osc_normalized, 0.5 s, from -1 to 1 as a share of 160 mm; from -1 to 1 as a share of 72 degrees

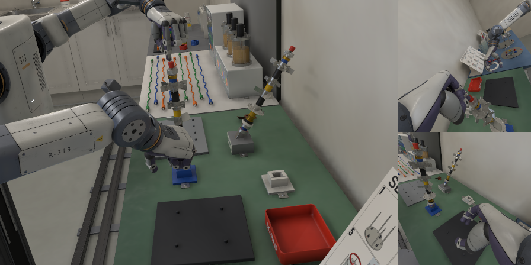R 444 -252 203, -19 41 -89, 91 42 0, 40, tips 15 19 125, 24 74 125, 7 74 126, -10 40 66, -22 39 60. L 473 24 357, 9 -32 -94, -49 81 -32, 0, tips 21 -43 81, 18 -43 123, 6 -43 75, -10 -40 66, -22 -38 60. Camera 491 -976 612, 3 90 -43, 99 -8 -9

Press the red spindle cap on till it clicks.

[0.000, 0.000, 0.000, 0.000, 0.000, 0.000, 0.17, 0.000, 0.000, 0.000, 0.000, 0.000, 0.000, 0.000, 0.000, 0.000, 0.000, 0.000, 0.000, 0.000, 0.000, 0.000, 0.002, -0.006, 0.035, 0.163, 0.040, 0.000, 1.00, 0.000, 0.000, 0.000, -0.002, -0.024, 0.009, 0.000, 0.000, 0.000, 0.000, 0.000, 0.000, 0.000, 0.000, 0.000]
